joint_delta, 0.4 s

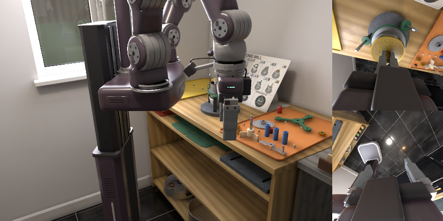R joints 43 3 26 117 0 34 -43, 274 -390 300, 0 0 -100, 0 -100 0, 94. L joints 49 32 22 98 -1 28 -10, 315 480 199, -1 0 -100, 62 -78 0, 11. Torso joints 874. Base. Camera 213 -991 572, -13 92 -36, 99 12 -5

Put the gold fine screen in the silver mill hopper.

L497529516489504466495489 B500500500
